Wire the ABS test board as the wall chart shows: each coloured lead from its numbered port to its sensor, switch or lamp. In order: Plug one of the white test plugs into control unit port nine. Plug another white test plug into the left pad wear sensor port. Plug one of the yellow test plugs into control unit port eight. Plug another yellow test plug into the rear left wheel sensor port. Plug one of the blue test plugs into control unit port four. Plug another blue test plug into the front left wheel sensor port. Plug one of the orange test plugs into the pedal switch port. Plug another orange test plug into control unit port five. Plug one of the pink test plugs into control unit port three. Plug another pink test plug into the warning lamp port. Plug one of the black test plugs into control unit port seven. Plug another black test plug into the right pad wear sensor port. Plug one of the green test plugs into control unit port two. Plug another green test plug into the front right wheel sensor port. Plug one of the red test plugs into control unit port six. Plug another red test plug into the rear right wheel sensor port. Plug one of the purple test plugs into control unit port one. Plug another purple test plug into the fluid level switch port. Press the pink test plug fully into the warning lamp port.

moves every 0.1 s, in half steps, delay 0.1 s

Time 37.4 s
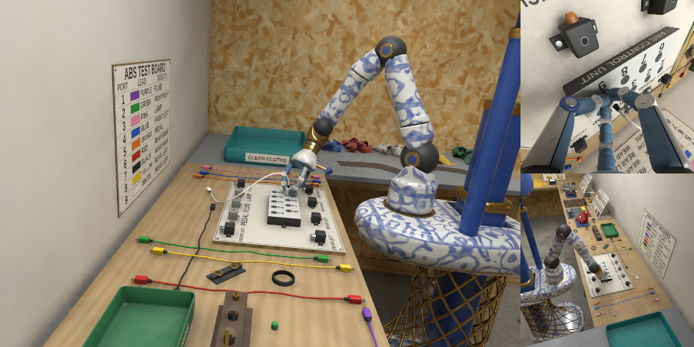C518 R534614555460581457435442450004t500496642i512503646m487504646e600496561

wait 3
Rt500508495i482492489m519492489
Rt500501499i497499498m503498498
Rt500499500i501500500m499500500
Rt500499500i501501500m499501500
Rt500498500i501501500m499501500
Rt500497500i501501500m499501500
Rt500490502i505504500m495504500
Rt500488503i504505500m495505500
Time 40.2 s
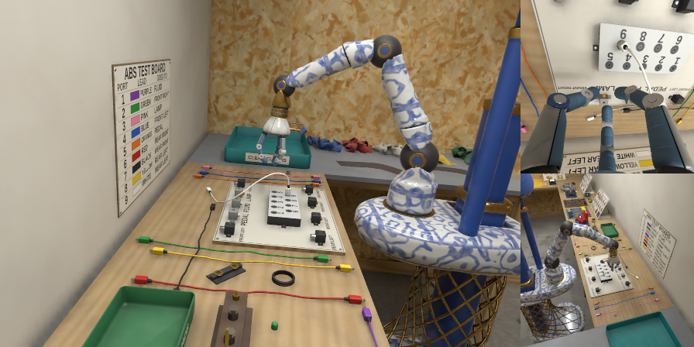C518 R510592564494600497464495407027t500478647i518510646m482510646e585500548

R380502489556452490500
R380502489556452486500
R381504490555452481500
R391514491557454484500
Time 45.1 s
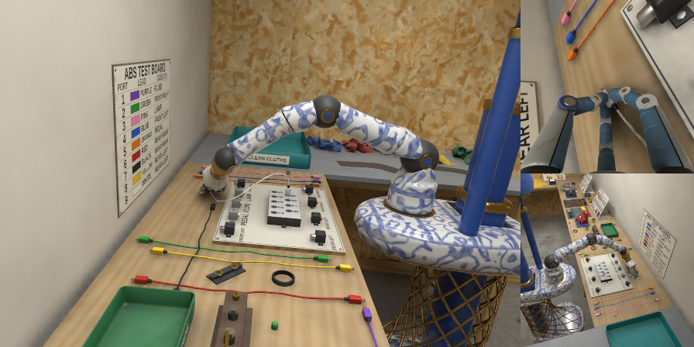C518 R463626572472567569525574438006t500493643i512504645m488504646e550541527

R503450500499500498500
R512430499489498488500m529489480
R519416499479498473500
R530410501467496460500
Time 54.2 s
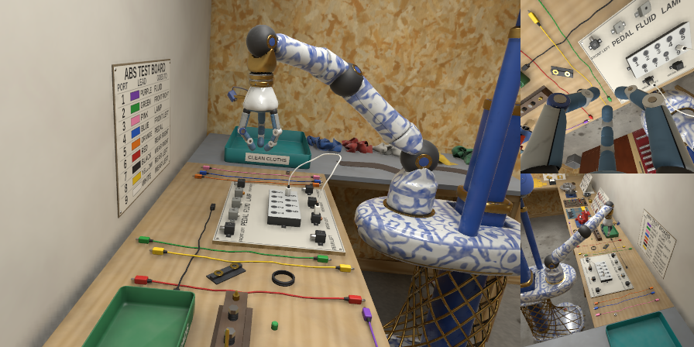C518 R497560485496600502592503540026t500479646i519510647m482511646e562519529

R380502425492522555500
R385520429488522557500
R392544436487522558500
R418582452486520554500
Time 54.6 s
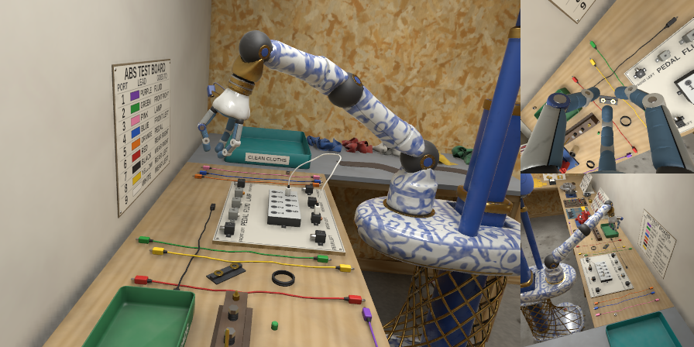C518 R471563470459591500589540522026t500479646i519510647m482511646e559526518

R446616467488516545500
R469634483487512538500e493504525
R479640488487508534500e487516509
R483632490488504525500
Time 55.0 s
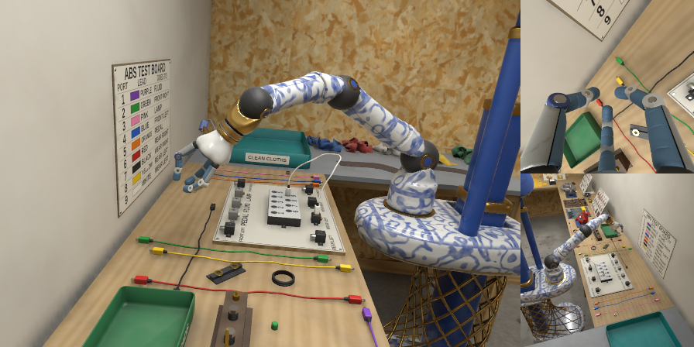C518 R460588464434575499575566508026t500479646i519510647m482511646e557528521

R484618491491502518500
R485598493495502511500
R486578498
R490554500
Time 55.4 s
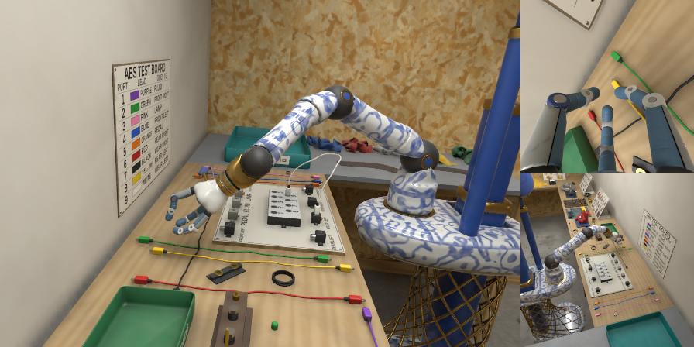C518 R456611462426568497567574503026t500479646i519510647m482511646e554536517

R494536499
R497518500
hold
hold
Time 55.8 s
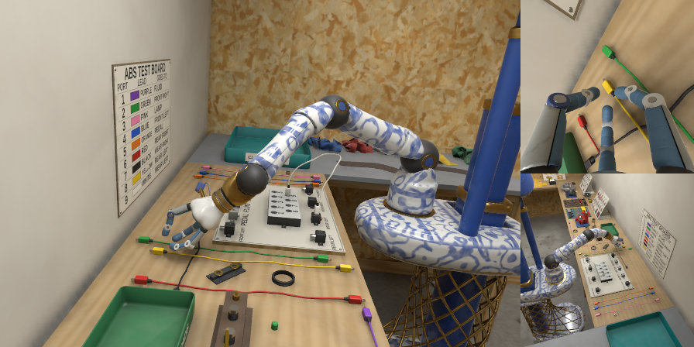C518 R454618462426567497567574503026t500479646i519510647m482511646e552539515

hold
hold
R494504499498500501500
R486512498
R479520498500498500500
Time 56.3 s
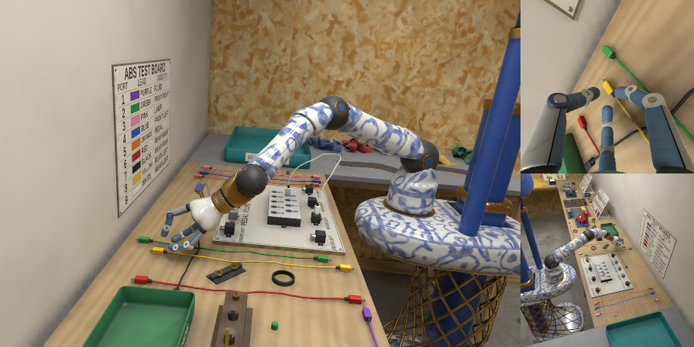C518 R453619462426567497567574503026t500479646i519510647m482511646e552541515

R476522497
R476520497498498501500
R479518498
R484512499
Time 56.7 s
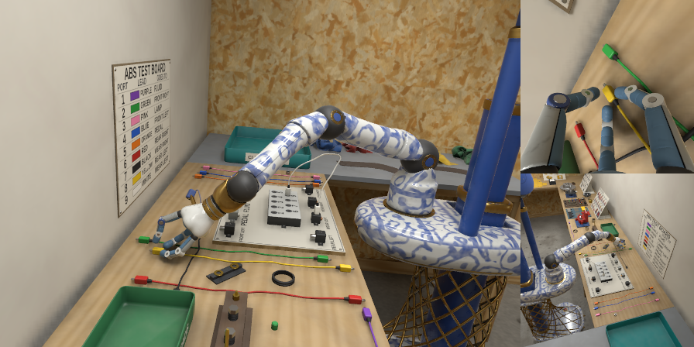C518 R448624461426567496567574503026t500479646i519510647m482511646e550548513

R490506500
hold
hold
Ri500501500
Rm500501501
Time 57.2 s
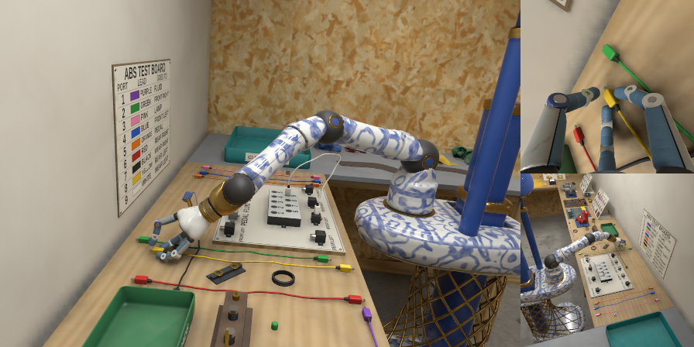C518 R447625461426567495567574503026t500479646i518510646m482510646e550550513

Rt500502500i497500500m502500500
Rt500505500i496498500m504498500
Ri496498500m504498500
Rt500505500i496498500m504498500
Rt500505500i496498500m504498500
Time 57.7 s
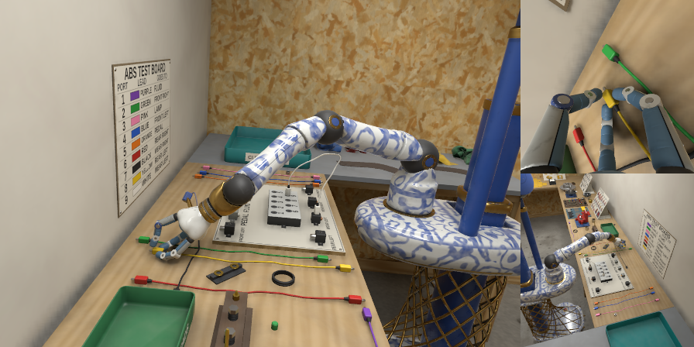C518 R447625461426567495567574503017t500484646i515508647m485508647e549550513

Rt500505500i499500500m501500500
Rt500505500i500501500m500501500
Rt500502498i494497497m505497497
Rt500508495i485492492m515492492
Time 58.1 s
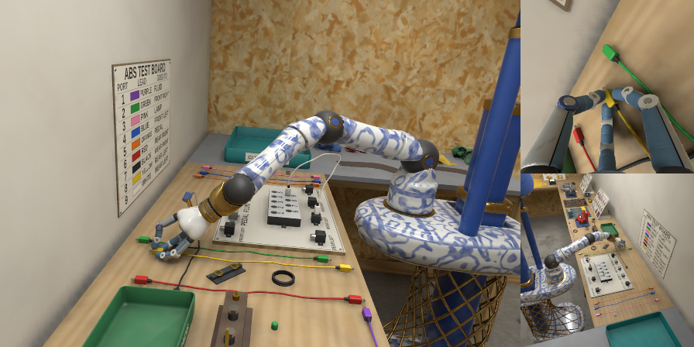C518 R446625461426567495567574503013t500490646i514508647m486508647e549550513

Rt500514490i476486484m524487484
Rt500518489i471485479m528485480
Rt500516490i471487479m527487480
hold
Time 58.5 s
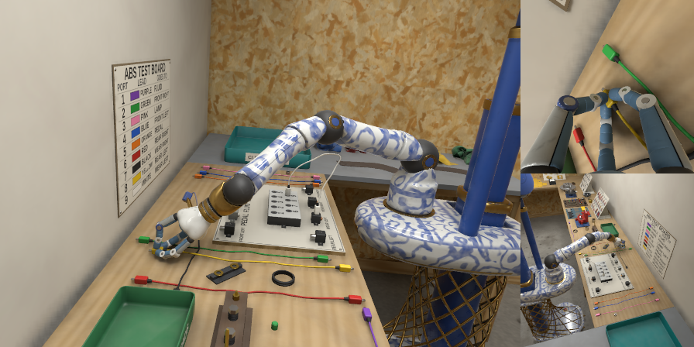C518 R446625461426567495567574503006t500493643i513504646m488505645e550550513

Rm527488481
Rt500514491
R500496500i471488480
R500476500e500492507
R501452502e502478513
R507430507496502498500e508458521
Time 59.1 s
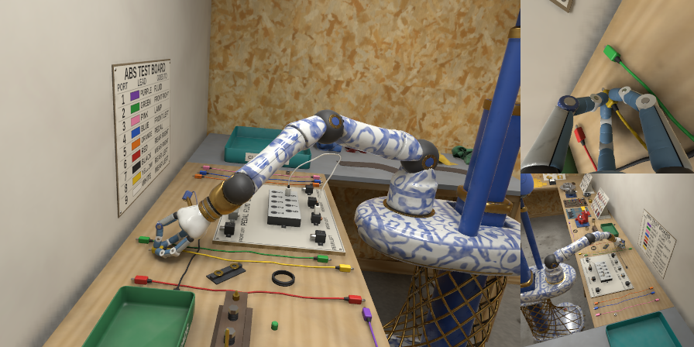C518 R446621461426567495567574503006t500493643i513504646m488505645e550547514

R515414514493504493500e513444532
R525398526488506486500e518434546
R532384536482508481500i471489479e524428559
R537376540479510480500e526432562
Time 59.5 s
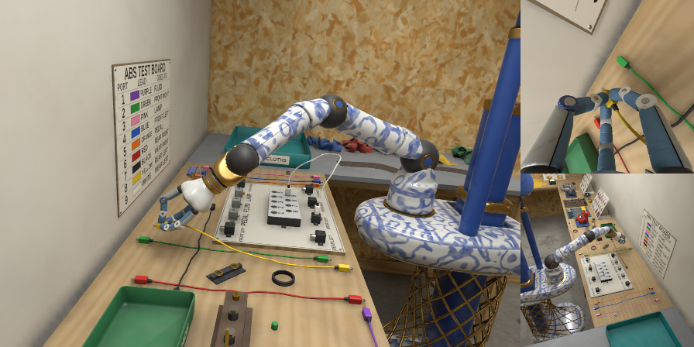C518 R450601465430571493571570496006t500493643i512504646m488505645e554533524

R540372540478510479500
R541374542478510476500
R548380547477512474500i470489479m528489480
R562400561475516471500
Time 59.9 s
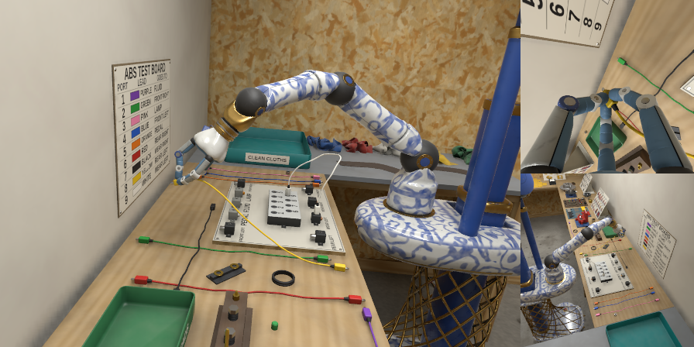C518 R460574474440579486580557479006t500493643i512504646m488505645e561520536

R575424577474518467500
R586456589472518463500e546466587
R593484596473518461500e550474597
R595496602474520459500e557478592
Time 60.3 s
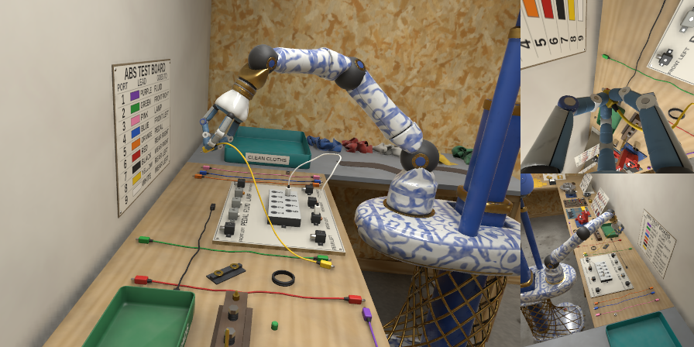C518 R477561491457587477586531459006t500493643i512504646m488505645e572511554

R597498601477520460500e559482585
R599500600479520459500t500513492i470490478m529489480e559490578
R599500600478522457500
R596500599479522456500
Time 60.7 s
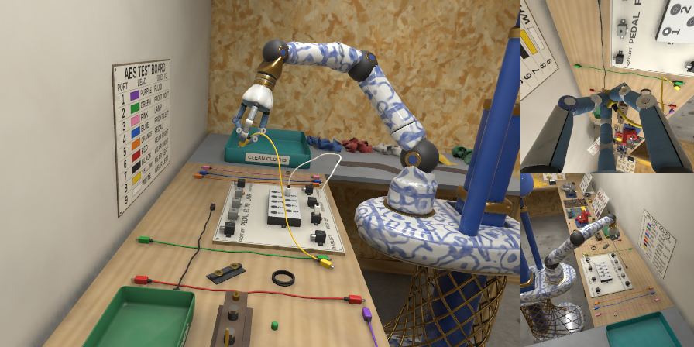C518 R499561512478592467582500443006t500494643i512505646m488505645e587508572

R596500599482520457500
R597504598484520455500
R595512597485520454500
R580546583485520454500
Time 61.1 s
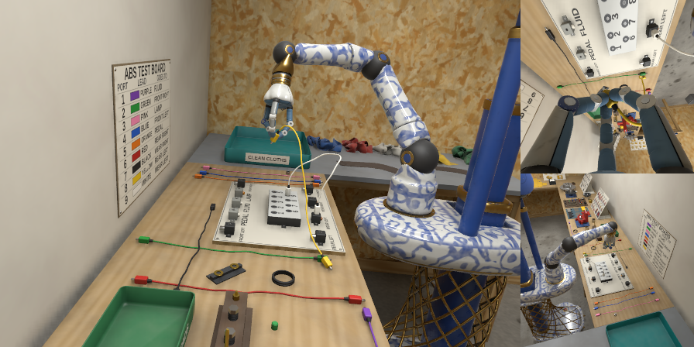C518 R520561533499590457567469433006t500494643i512505646m488505645e601508583

R562584564488518455500
R533614538491514462500t500512493i469490478
R510628515495510472500
R502624503499506481500
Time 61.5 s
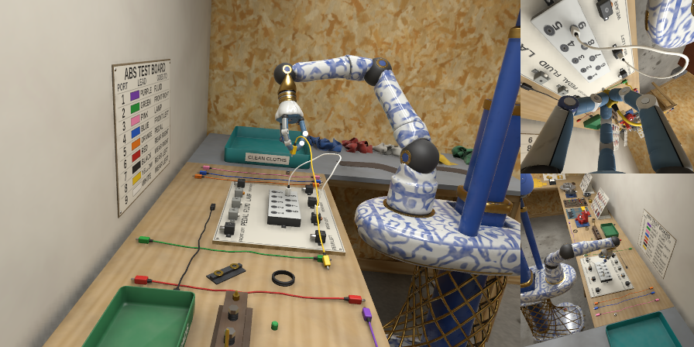C518 R531581544518583448546446429006t500493643i512505646m488505645e598518592

R500610500499504488500
R500590500
R500570500502502499500
R500548500t500515490i472486480m527486481
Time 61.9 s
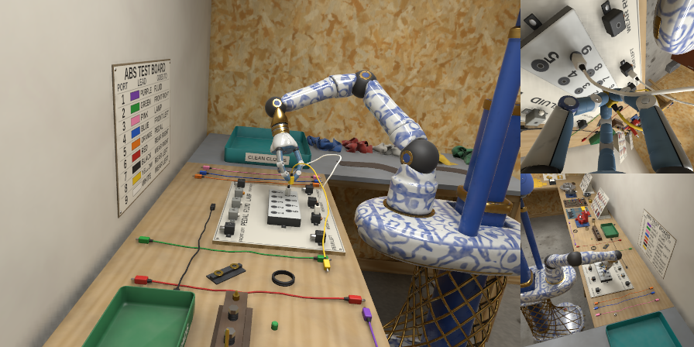C518 R531603544524581446540442429006t500493643i512505646m488505645e591527596

R501530502
R501514502
hold
hold
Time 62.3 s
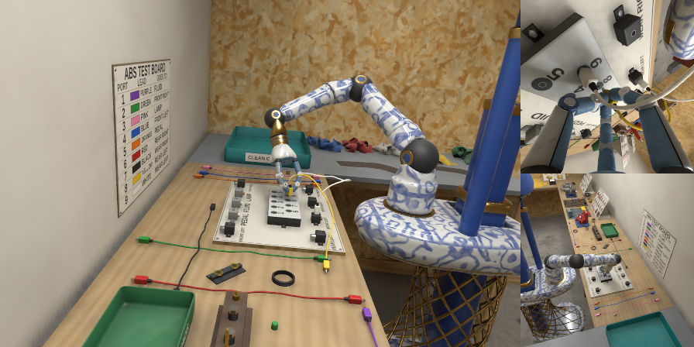C518 R531609545523581447539442429006t500493643i513504646m488504645e590528596

hold
R500500500
hold
hold
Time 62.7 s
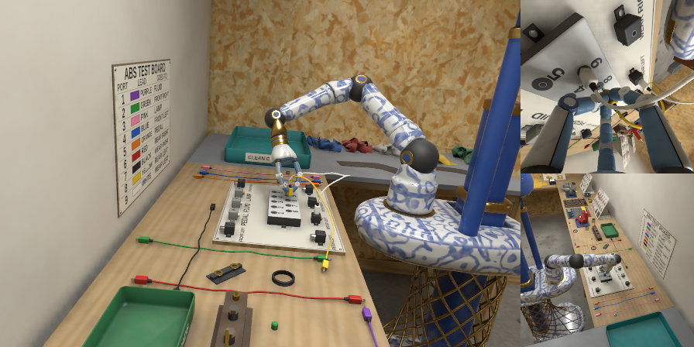C518 R531609545523582447539442428006t500493643i513504646m488504645e591528596

hold
hold
R497500500500500503500e502508506
R496500501
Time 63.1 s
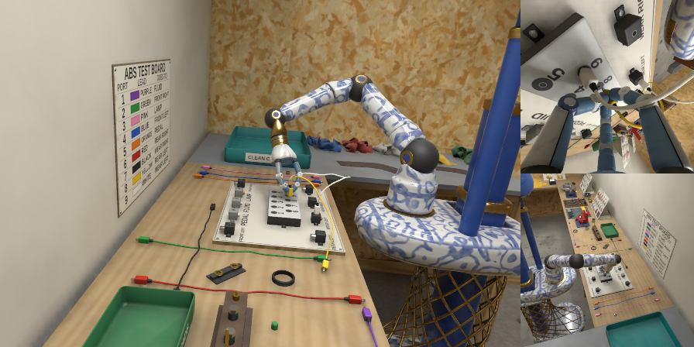C518 R531609545523582447540442428006t500493643i513504646m488504645e591529597

R497504502
R497508500
R499510498
R500510500
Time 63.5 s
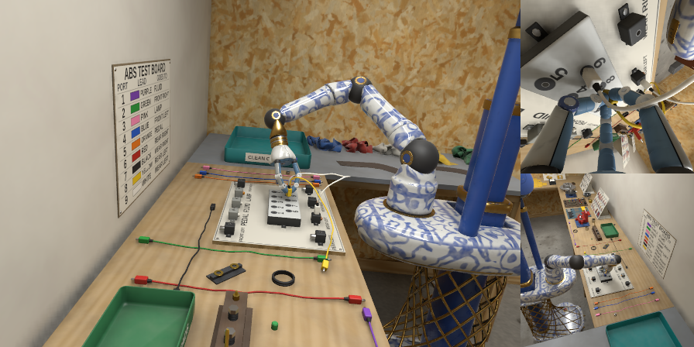C518 R530610545522582447540443429006t500493643i513504646m488504645e590530597

R501508502
R500506500
hold
R500504500
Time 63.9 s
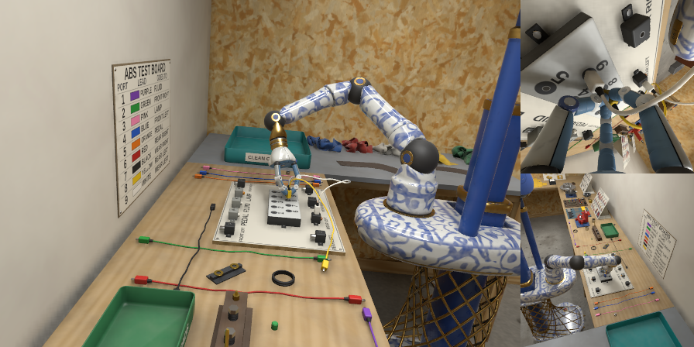C518 R530612545522582447540443429006t500494643i513504646m488504645e590530597

hold
hold
hold
hold
R500510500
